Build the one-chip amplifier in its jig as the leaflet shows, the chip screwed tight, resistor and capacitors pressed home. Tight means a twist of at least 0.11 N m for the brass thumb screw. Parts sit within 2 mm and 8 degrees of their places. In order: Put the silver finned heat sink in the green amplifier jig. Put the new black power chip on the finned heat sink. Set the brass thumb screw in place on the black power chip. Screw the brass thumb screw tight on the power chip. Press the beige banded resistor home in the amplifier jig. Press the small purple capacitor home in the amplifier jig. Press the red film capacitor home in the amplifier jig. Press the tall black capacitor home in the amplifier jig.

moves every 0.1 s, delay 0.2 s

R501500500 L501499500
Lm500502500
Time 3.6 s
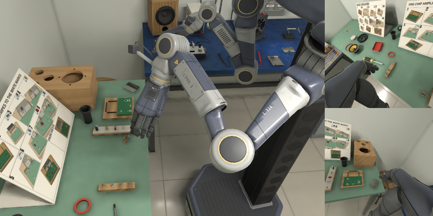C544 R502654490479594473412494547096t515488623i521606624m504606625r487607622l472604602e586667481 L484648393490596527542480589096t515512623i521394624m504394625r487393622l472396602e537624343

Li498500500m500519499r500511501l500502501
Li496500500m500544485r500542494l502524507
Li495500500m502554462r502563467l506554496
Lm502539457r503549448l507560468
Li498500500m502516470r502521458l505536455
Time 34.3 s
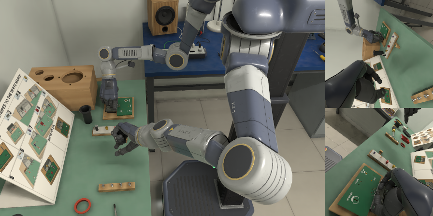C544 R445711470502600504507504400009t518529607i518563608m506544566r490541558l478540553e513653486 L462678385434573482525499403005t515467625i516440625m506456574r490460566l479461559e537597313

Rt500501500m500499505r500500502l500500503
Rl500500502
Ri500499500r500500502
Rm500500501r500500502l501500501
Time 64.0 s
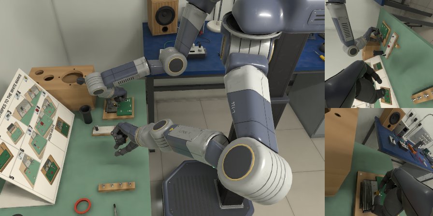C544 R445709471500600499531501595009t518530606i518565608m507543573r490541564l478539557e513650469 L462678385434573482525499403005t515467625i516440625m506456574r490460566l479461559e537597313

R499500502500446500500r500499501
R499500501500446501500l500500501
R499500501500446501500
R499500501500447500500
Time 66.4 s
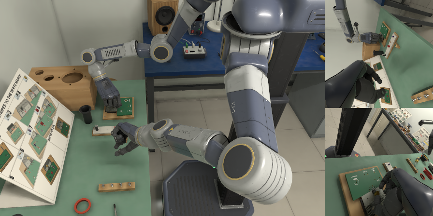C544 R444708469500600500579500438009t518530606i518564608m507543574r490540566l478539560e492641487 L462678385434573482525499403005t515467625i516440625m506456574r490460566l479461559e537597313

R502499501
hold
hold
Rt500505500i501495500
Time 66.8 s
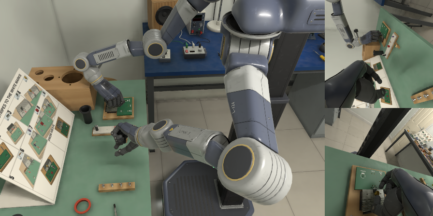C544 R444708470500600500591500458009t518530606i518564608m507543574r490540566l478539560e490639486 L462678385434573482525499403005t515467625i516440625m506456574r490460566l479461559e537597313

hold
Ri501495500
Rt500501500i500495500
Rt500497499i500495500
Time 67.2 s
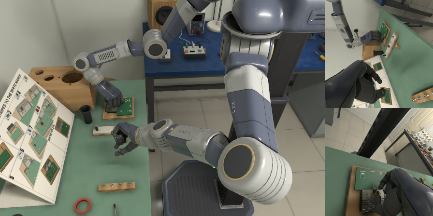C544 R444708470500600500590500457003t518533607i519560608m507543574r490540566l478539560e490639486 L462678385434573482525499403005t515467625i516440625m506456574r490460566l479461559e537597313

Ri500495500
Rt500497500i501495500
Rt500502500i500499499
R501500501t500505499i500498498m500500498r500500498l500501498
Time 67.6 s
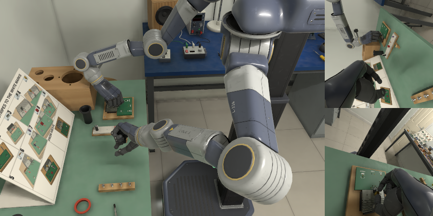C544 R444708469500600500590500457002t518531606i519554608m507543574r490540566l478539560e490639486 L462678385434573482525499403005t515467625i516440625m506456574r490460566l479461559e537597313

Rt500508497i501495496m500500497r500500497l501500497
R501500501500509500500m500500497r500500497l501501497
R501500500500524500500m500500497r500500497l501501497
R500501500500538500500t501505497m500500497r500500497
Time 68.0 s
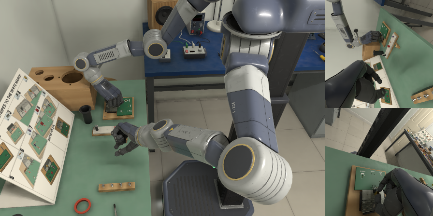C544 R444708469500600500590500456001t518534606i519555608m507543571r490540564l479539557e491640487 L462678385434573482525499403005t515467625i516440625m506456574r490460566l479461559e537597313

R500501501499549500500m500500497r500500497l500500498
R500501501499555500500m500500497r500500497l500500498
R500501502500556500500
R500501502500556500500m500500497r500501497l500501498
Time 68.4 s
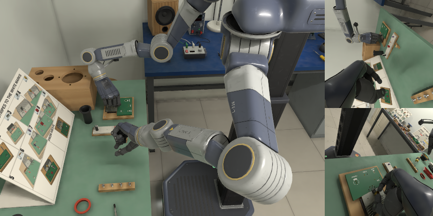C544 R443708470500600500548500412001t517534606i519556608m507543568r490540560l479540554e504649488 L462678385434573482525499403005t515467625i516440625m506456574r490460566l479461559e537597313

R501502502500556500500
R501502503499555500500
R502502503499554500500m500501498r499501499l500501499
R502502503500551500500
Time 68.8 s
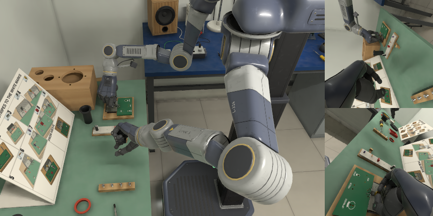C544 R443708470500600500468500405001t517534606i519556608m507543564r490541557l478541552e526657487 L462678385434573482525499403005t515467625i516440625m506456574r490460566l479461559e537597313

R502502503500545500500
R502502503500541500500m500501500r500502499
R503502502500539500500
R503502502500538500500
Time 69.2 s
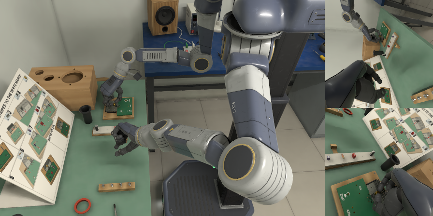C544 R443708471500600500414500450001t518534606i519556608m507544563r490542556l478542551e542658491 L462678385434573482525499403005t515467625i516440625m506456574r490460566l479461559e537597313

R503502502500537500500
R504502501500538500500
R504502501500541500500
R504502501500543500500
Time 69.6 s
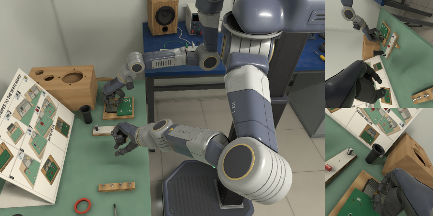C544 R443708471500600499400500504001t518534606i519556608m507545563r490543556l478542551e545658493 L462678385434573482525499403005t515467625i516440625m506456574r490460566l479461559e537597313

R504502501501548500500
R504502501501553499500
R504502501500555499500e461495466
R504502501500556499500
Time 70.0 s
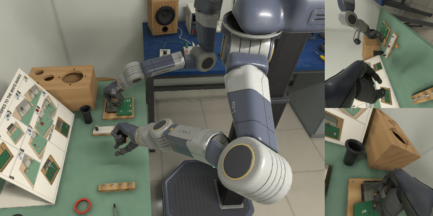C544 R444708471499600499425500566001t518534606i519556608m507545563r490543556l478542551e534658487 L462678385434573482525499403005t515467625i516440625m506456574r490460566l479461559e537597313

R504502500500556499500
R504501500500556499500
R504501500500550499500
R503501500500541499500
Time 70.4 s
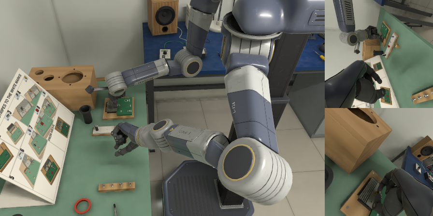C544 R445708471499600499498501600001t518534606i519556608m507545563r490543556l478542551e516652471 L462678385434573482525499403005t515467625i516440625m506456574r490460566l479461559e537597313

R503501500500524499500
R503501500500509499500
hold
hold
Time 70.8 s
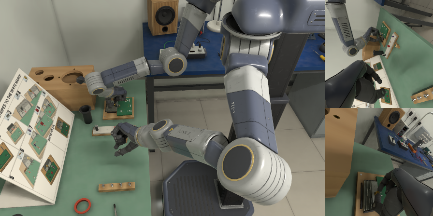C544 R445708471500600500545500589001t519534606i519556608m507545563r490543556l478542551e507646466 L462678385434573482525499403005t515467625i516440625m506456574r490460566l479461559e537597313

hold
hold
Rt499504498i501494497
Rt500502499i501498499
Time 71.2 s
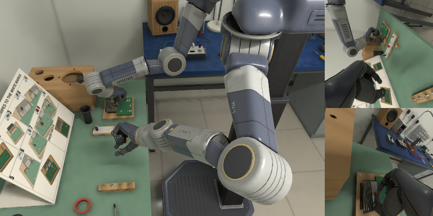C544 R445708471500600500546500589001t519534606i519556608m507545563r490543556l478542551e507646466 L462678385434573482525499403005t515467625i516440625m506456574r490460566l479461559e537597313

Rt500499500i500501500
Rt500498500i500502500
R502501501t500496500i499504500
Rt500495501i499505500
Rt499496500i499506500m500499505r500499502l500500502
Rt499500500m500498507r500498506l501498505
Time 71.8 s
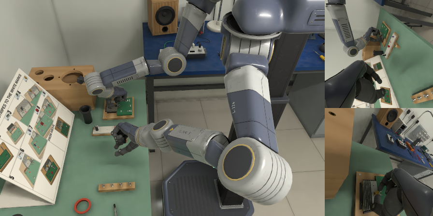C544 R445709471500600500546500589007t519530606i518560608m507545563r490543556l478542551e507646466 L462678385434573482525499403005t515467625i516440625m506456574r490460566l479461559e537597313

R500499501500498500500m500498507r500498504l500499503
R500499501500485500500m499500506r500497504l501498505
R500500502500470501500r500498504
R501500503500457501500m500501503
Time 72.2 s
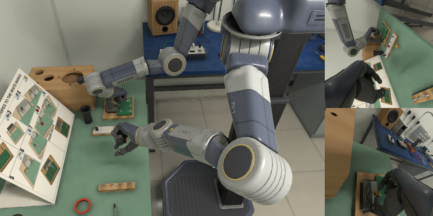C544 R445709471500600500538500593009t518530606i518564608m507543571r490540561l478540556e509647467 L462678385434573482525499403005t515467625i516440625m506456574r490460566l479461559e537597313

R500499503500449500500l500500502
R500499502500446500500m500500501r500501502
R499500501500445500500
R499500501500446500500
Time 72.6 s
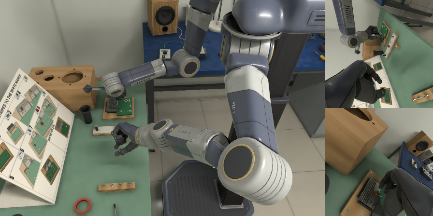C544 R445709471500600500467500594009t518530606i518564608m506544574r490540565l478539559e526656479 L462678385434573482525499403005t515467625i516440625m506456574r490460566l479461559e537597313

R499500501499448501500
R499499501499451501500
R499499501500456501500
R499500501500459501500
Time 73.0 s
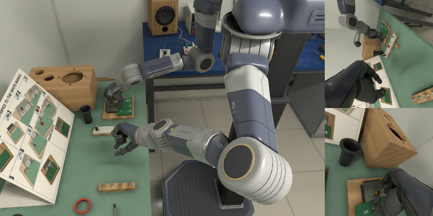C544 R444708471501600500410501543009t518530606i518564608m506544574r490540566l478539560e541658491 L462678385434573482525499403005t515467625i516440625m506456574r490460566l479461559e537597313

R499500501499461500500
R498500501499463500500
R498500501499463501500
R499500501500463501500
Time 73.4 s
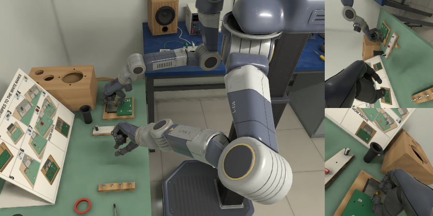C544 R443708471501600500401501485009t518530606i518564608m506544574r490540566l478539560e545658492 L462678385434573482525499403005t515467625i516440625m506456574r490460566l479461559e537597313

R500499500500462500500
R500499499500458500500
R500499499499453500500
R500499499499450500500
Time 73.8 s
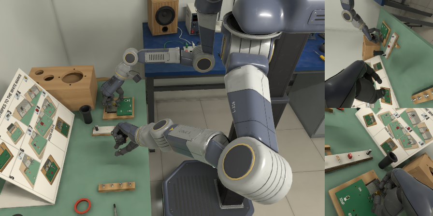C544 R443708471500600500426501433009t518530606i518564608m506544574r490540566l478539560e537658489 L462678385434573482525499403005t515467625i516440625m506456574r490460566l479461559e537597313

R500499498500447500500e446489492
R501499499500444500500
R503499499500444500500
R503499500501444500500
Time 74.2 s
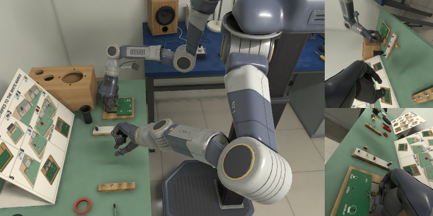C544 R443708469500600500495500400009t518530606i518564608m506544574r490540566l478539560e515654486 L462678385434573482525499403005t515467625i516440625m506456574r490460566l479461559e537597313

R503499500501444500500
R503499502500446500500
R503500502500450500500
R503499501501462500500
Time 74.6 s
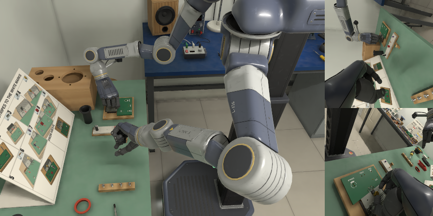C544 R444708469499600499571500429009t518530606i518564608m506544574r490540566l478539560e496644487 L462678385434573482525499403005t515467625i516440625m506456574r490460566l479461559e537597313

R502499501501481500500
hold
hold
Rt500503500i501496500
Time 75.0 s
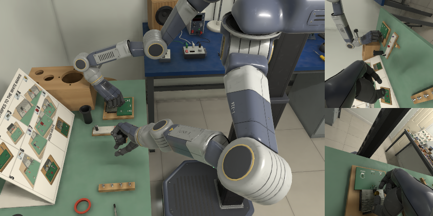C544 R444708469500600500591500458009t518530606i518564608m506544574r490540566l478539560e490640486 L462678385434573482525499403005t515467625i516440625m506456574r490460566l479461559e537597313

Rt500505500i501495500
Ri501495500
Ri500495500
Rt500497500i500495500
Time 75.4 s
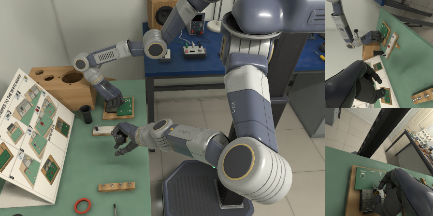C544 R444708469500600500591500458003t518534606i519560608m506544574r490540566l478539560e490640486 L462678385434573482525499403005t515467625i516440625m506456574r490460566l479461559e537597313

Ri500495500
Ri501495500
Rt500502500i500499499
Rt500505498i501497497m500500498r500500498l501500498
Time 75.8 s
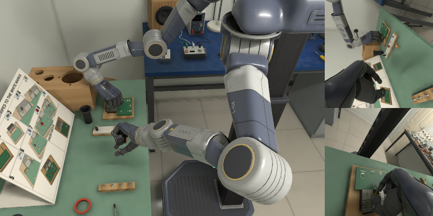C544 R444708469500600500590500457002t518531606i519554609m506543574r490540566l478539560e490640486 L462678385434573482525499403005t515467625i516440625m506456574r490460566l479461559e537597313

Rm500500497r500500497
R501500501500502500500t500505498i501495497m500500497r500500497l500500497
R501500501500515500500i501493497m500500497r500500497
R501500501499530500500t500505497m500500497r500500497l500500498
R500500501499543500500t501506497i501492496m500500497r500500497l501501498
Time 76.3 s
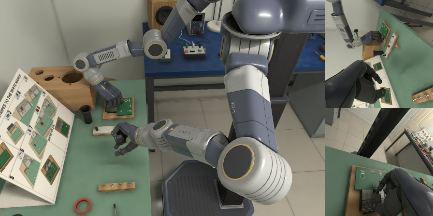C544 R444708469500600500589500454001t518534607i519555608m506544571r490540563l479540557e492641487 L462678385434573482525499403005t515467625i516440625m506456574r490460566l479461559e537597313

R500501501500552500500
R500501502500555500500t501507496m500500497r500501497l500501498
R500501502499556500500
R500501502499556500500m500500497l500500498
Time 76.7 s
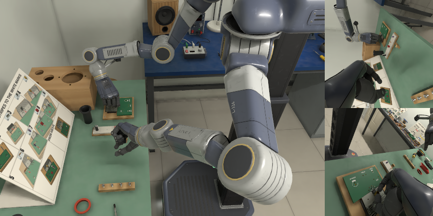C544 R443708469500600500541500409001t517534607i519555608m506544568r490540560l479540554e506650487 L462678385434573482525499403005t515467625i516440625m506456574r490460566l479461559e537597313

R501502503500556500500
R501502503500555500500m500501498r500501499l500501498
R502502503500553500500
R502502503500548500500
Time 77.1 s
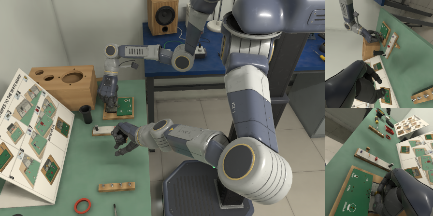C544 R443708470500600500460500408001t517534607i519555608m506544564r490541557l478541552e528657487 L462678385434573482525499403005t515467625i516440625m506456574r490460566l479461559e537597313

R503502503500543500500m500501499r499501499
R503502502500540500500
R503502502500538500500
R504502502500537500500
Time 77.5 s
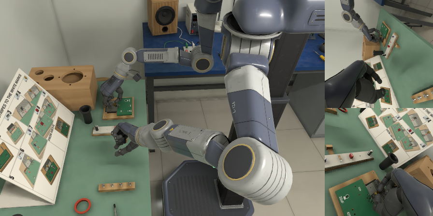C544 R443708471500600500411500455001t517534607i519555608m506545563r490542556l478542551e543658491 L462678385434573482525499403005t515467625i516440625m506456574r490460566l479461559e537597313

R504502502500537500500
R504502501500539500500
R504502501500541500500
R504502501500545500500
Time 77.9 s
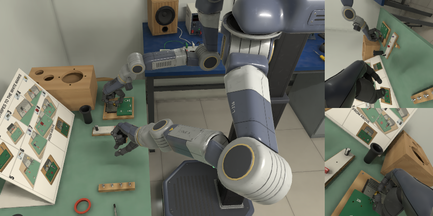C544 R443708471500600499400500510001t517534607i519556608m506545563r490542556l478542551e544658493 L462678385434573482525499403005t515467625i516440625m506456574r490460566l479461559e537597313

R504502501501550499500
R504502501501554499500e464496470
R504502500500556499500
R504502500500556499500
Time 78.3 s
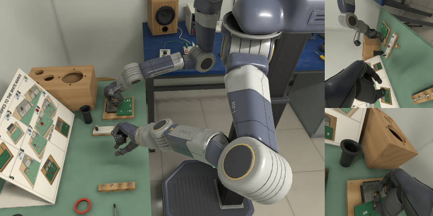C544 R444708472500600499430500572001t518534607i519555608m506545563r490542556l478542551e533658485 L462678385434573482525499403005t515467625i516440625m506456574r490460566l479461559e537597313

R504502500500556499500
R504501500500553499500
R503501499500546499500
R503501499500535499500
